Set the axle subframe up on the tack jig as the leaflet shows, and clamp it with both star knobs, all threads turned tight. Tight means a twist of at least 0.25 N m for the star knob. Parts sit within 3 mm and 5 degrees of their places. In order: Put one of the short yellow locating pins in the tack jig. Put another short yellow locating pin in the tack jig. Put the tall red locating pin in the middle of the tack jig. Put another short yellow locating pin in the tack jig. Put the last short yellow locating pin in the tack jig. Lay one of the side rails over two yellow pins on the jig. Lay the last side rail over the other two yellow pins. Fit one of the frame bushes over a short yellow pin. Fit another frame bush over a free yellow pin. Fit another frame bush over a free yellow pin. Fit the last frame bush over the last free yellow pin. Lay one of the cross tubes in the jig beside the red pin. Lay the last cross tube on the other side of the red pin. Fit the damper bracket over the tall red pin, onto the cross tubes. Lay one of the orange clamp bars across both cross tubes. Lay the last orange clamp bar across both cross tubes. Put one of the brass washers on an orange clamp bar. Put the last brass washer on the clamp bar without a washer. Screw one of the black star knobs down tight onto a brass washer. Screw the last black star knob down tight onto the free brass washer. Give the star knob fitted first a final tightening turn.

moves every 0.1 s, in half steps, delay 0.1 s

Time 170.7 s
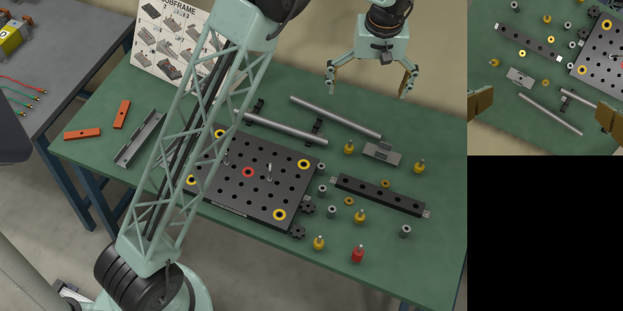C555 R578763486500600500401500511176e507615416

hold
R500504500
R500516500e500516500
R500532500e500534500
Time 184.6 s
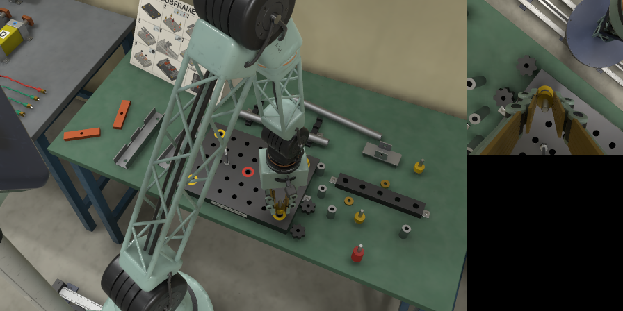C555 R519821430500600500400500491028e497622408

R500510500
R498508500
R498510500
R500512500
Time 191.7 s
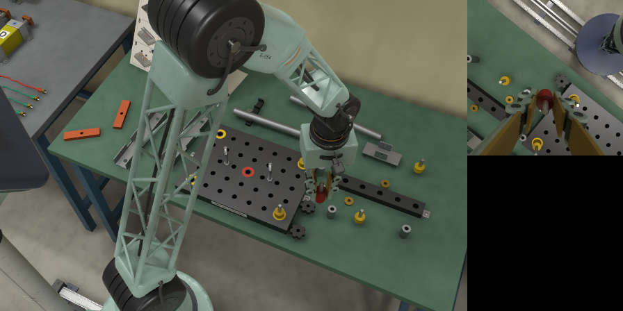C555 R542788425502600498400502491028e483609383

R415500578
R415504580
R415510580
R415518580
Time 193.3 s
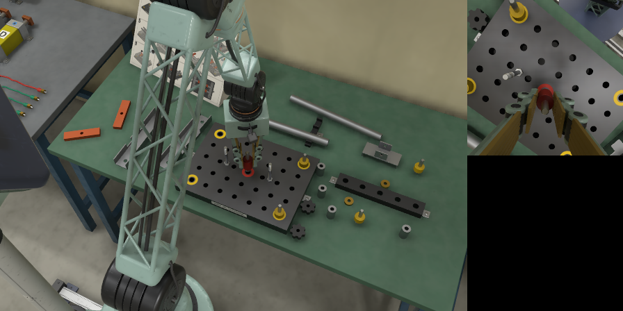C555 R495817469500600500400500491028e475624426

R498504500
R498508498
R500510500
R500510500
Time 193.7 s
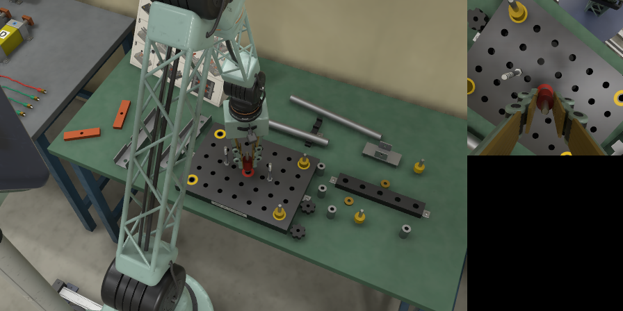C555 R495818469500600500400500491028e476624427

R500510500
R500510500
R500516500
R500524500
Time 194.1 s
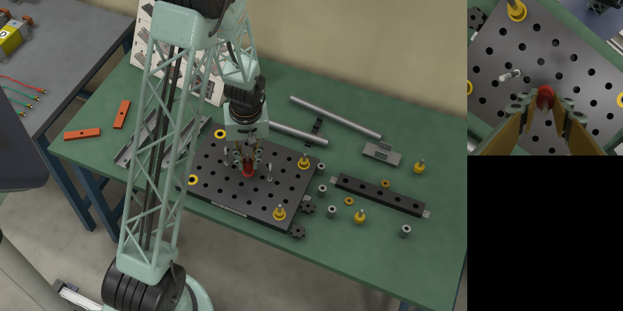C555 R495820469500600500400500491029e477626429

R500522500
R500512500
hold
hold
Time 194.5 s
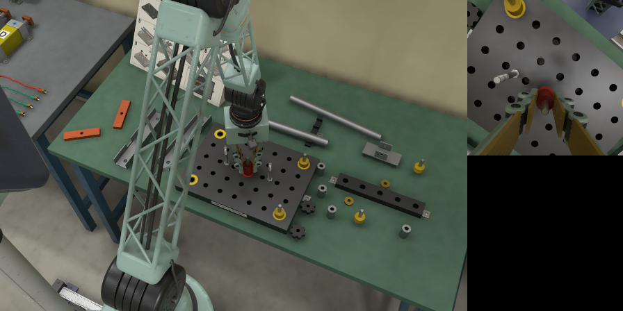C555 R495824469500600500400500491029e478629433

R498504500500500500512
hold
hold
hold
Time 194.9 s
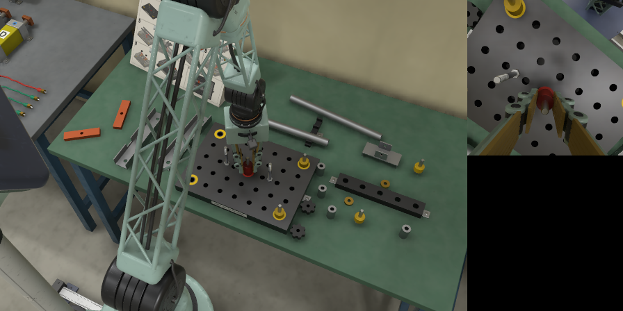C555 R495825469500600500400500491039e478629433

R500502498
hold
hold
hold
R500478500
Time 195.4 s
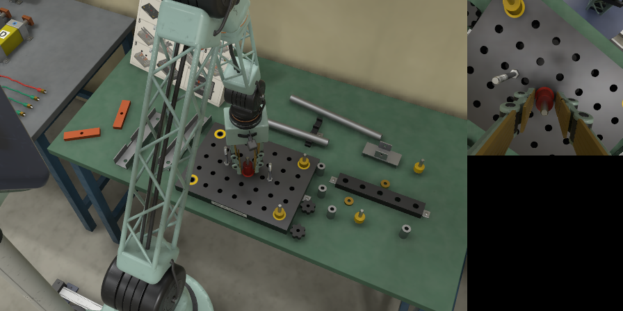C555 R495825469500600500400500491041e479629433

R502452500
R504422498
R510408495500500500513
R531408484
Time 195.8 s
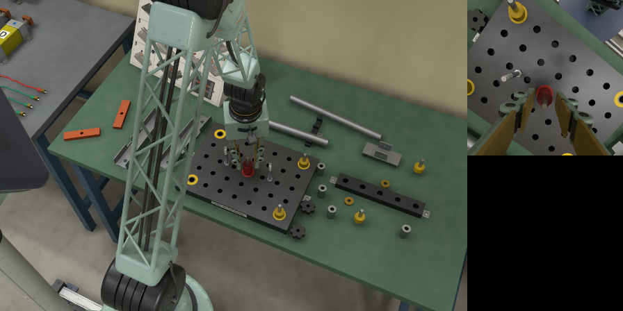C555 R495816469500600500400500491041e475623425

R558424472
R583454460
R595478453
R603492451
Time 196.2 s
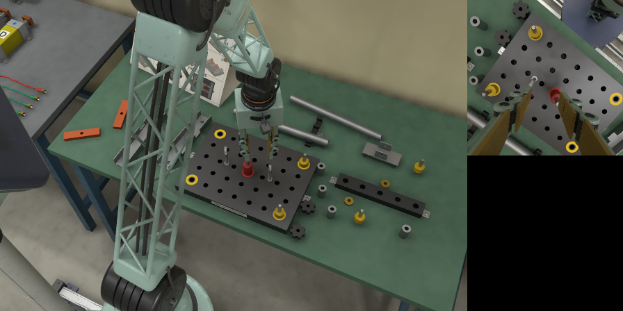C555 R506800463500600501400500491054e475615408

R605498447
R605500447
R605500449
R603500447
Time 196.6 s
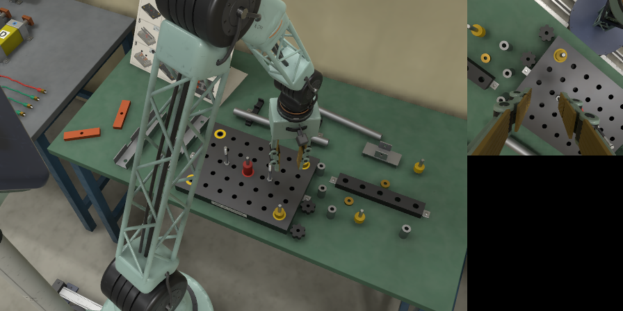C555 R528798452498600501400498491054e486616402

R605502447
R605504447
R603506447
R603512447
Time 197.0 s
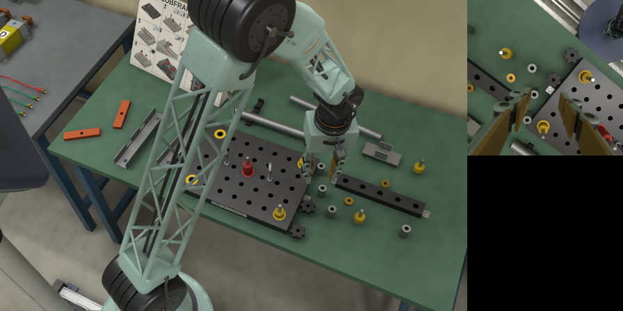C555 R549798442498600501400498491054e498618396

R603520449
R595534451
R581544456
R556550472
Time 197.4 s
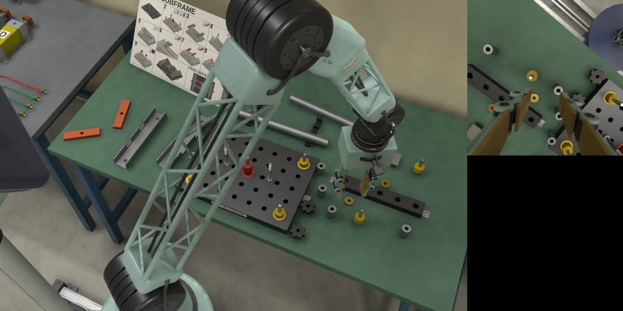C555 R570802431498600501400498491054e512623393

R527544486
R510526495
hold
hold
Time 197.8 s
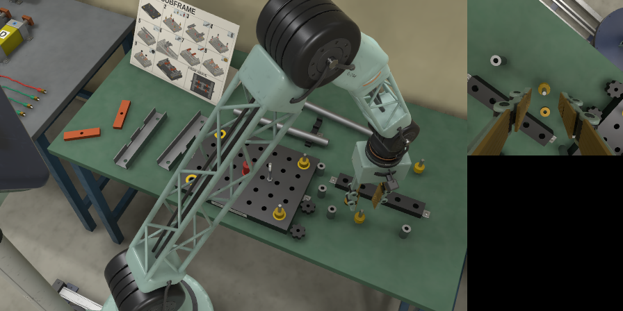C555 R578811427499600500400499491054e520629394

hold
R500518502
R500538502
R500560502
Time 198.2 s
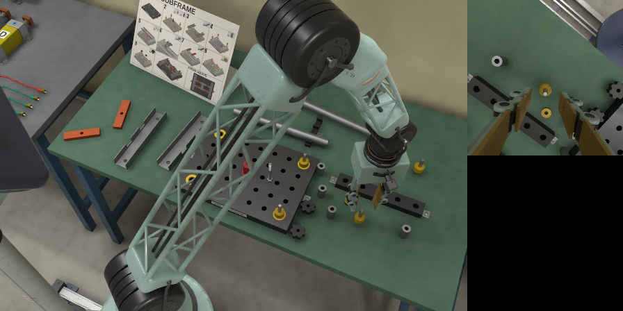C555 R578812427500600500400500491054e521629395

R500568500
R500562500
R500546500
R500532498
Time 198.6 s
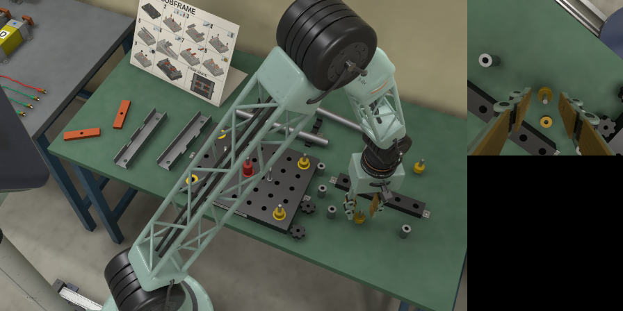C555 R578825427500600500400500491054e529637400

R500526500
R500516500
hold
hold
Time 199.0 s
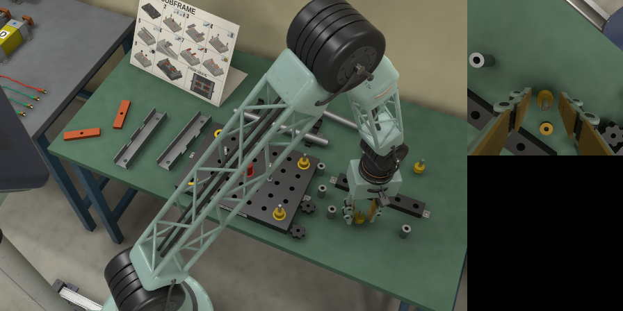C555 R578831427500600500400500491054e533640402

R500500500500500500465
hold
hold
hold
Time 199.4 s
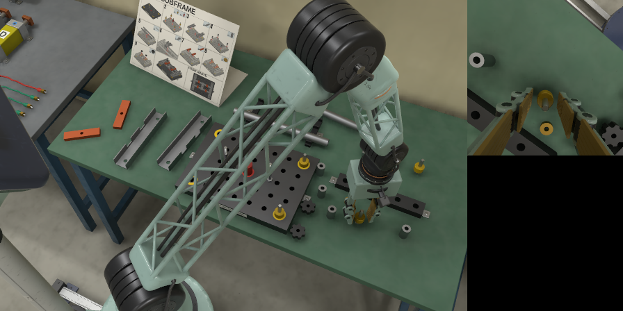C555 R578831427500600500400500491042e533640402

hold
hold
hold
hold
R498478500
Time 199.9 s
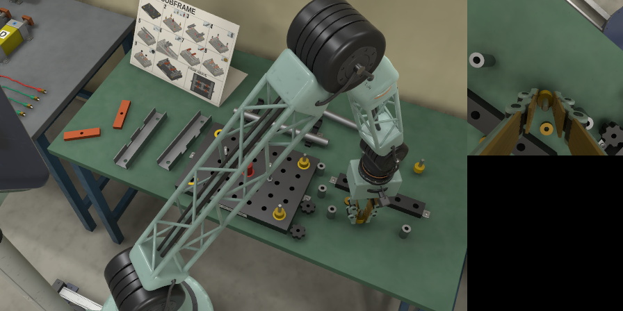C555 R578831427500600500400500491028e533640402

R490454503
R467434508
R441432516
R415446524
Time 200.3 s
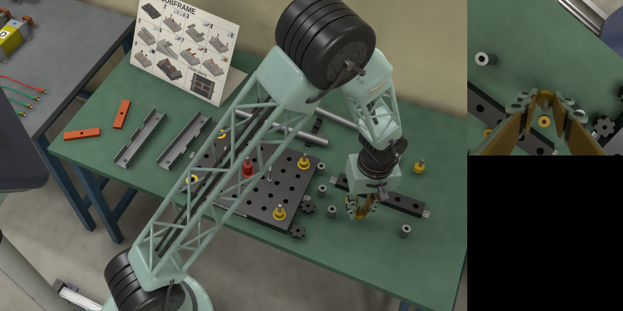C555 R575823428501600500400501491028e526634399

R400466529
R392484532
R390490530
R390496530
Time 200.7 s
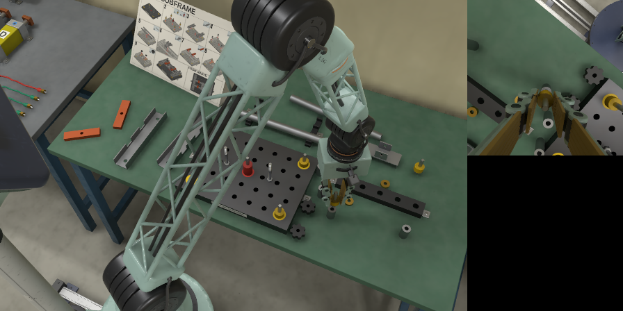C555 R555814434502600499400502491028e509625401

R390498530
R388498530
R388498530
R388500530
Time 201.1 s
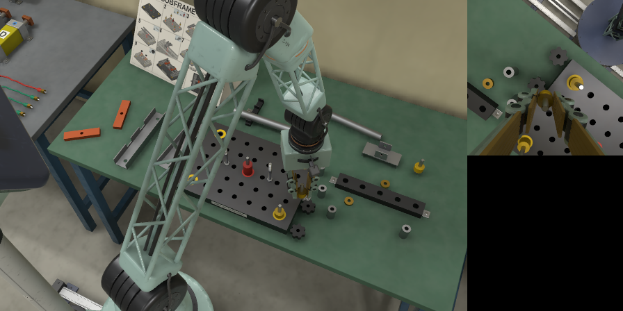C555 R531813440503600499400503491028e496621406

R390500530
R390500530
R390500530
R390502532
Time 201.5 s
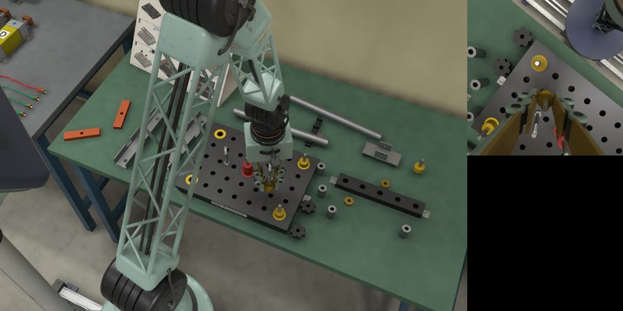C555 R508813447503600499400503491028e482619412

R388502530
R388504530
R388504530
R388508532
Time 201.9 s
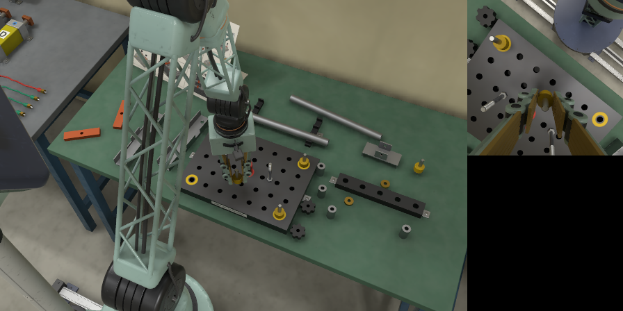C555 R484814453503600499400503491028e467618418

R390510530
R394516530
R404522527
R429528519
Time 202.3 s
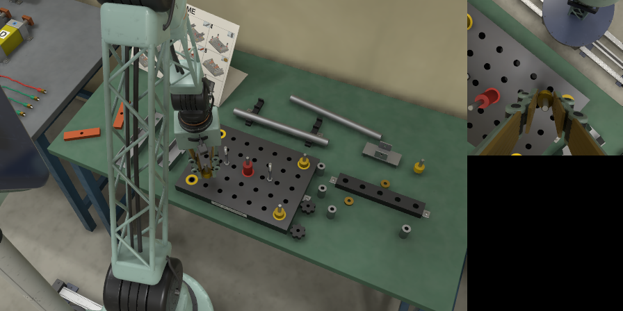C555 R461816459503600499400503491028e453619424

R457528511
R480518505
hold
hold
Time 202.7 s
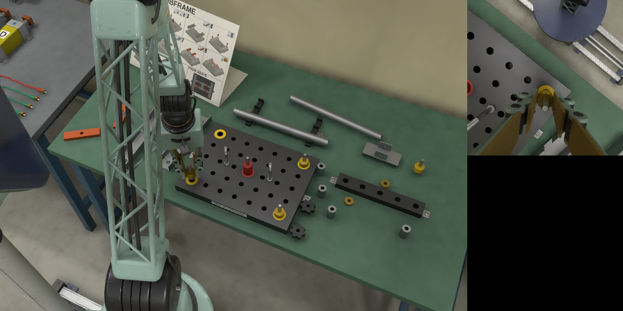C555 R451821462501600500400501491028e447623432

hold
hold
hold
R498504502
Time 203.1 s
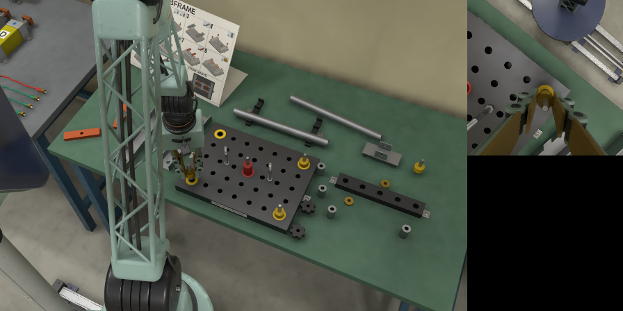C555 R451821462500600500400500491028e448623432

R498508502
R500510502
R500510500
R500510500
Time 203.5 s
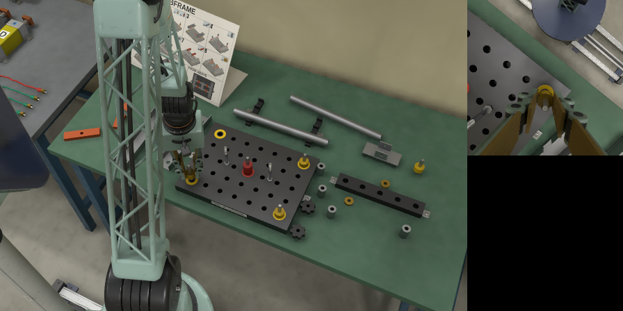C555 R450823463500600500400500491028e448624433

R500512498
R500518500
R500526500
R500522500
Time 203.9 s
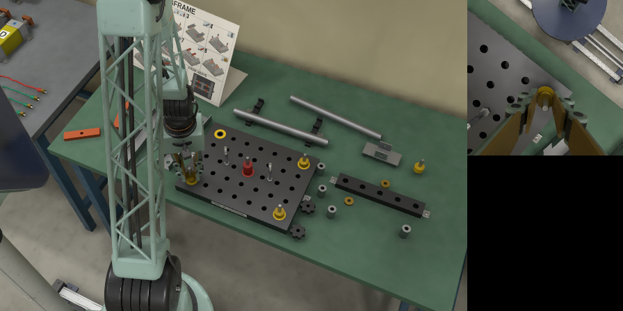C555 R451826463500600499400500491028e448626437

R498514500
hold
hold
R500506500500500500512
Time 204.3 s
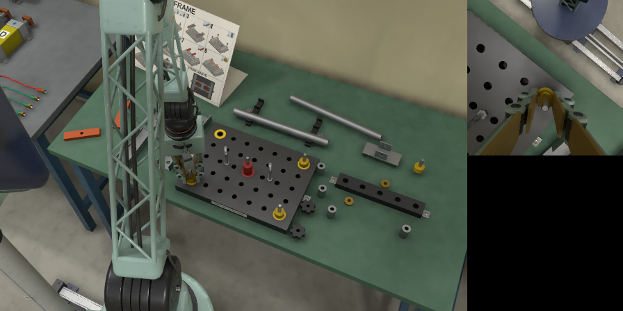C555 R451828462500600500400500491028e448628440

hold
hold
hold
hold
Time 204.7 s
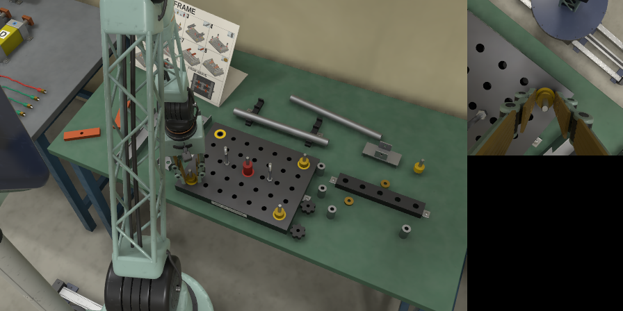C555 R450829463500600500400500491040e448628440

hold
hold
hold
R500480500
R502456500
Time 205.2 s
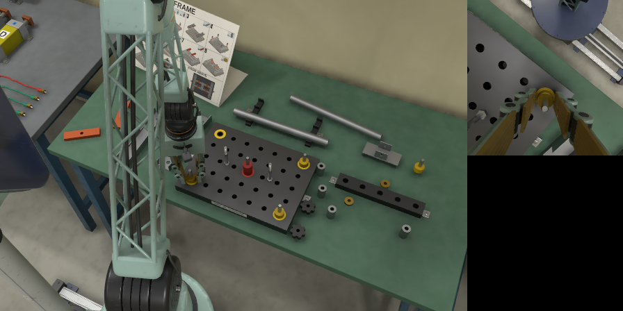C555 R450829462500600500400500491040e448628440

R510426499
R524412502
R550412502
R574426503500500500513
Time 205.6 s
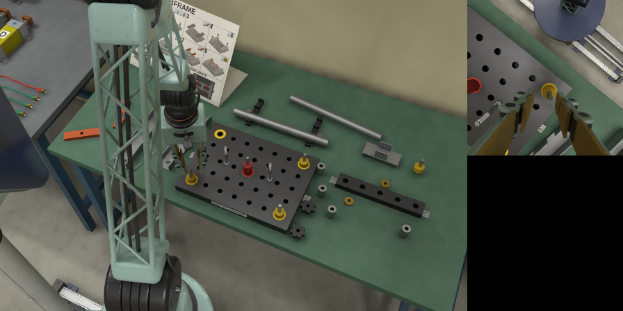C555 R456810463500600500400500491041e450616419

R595450505
R605468505
R613482506
R615488504
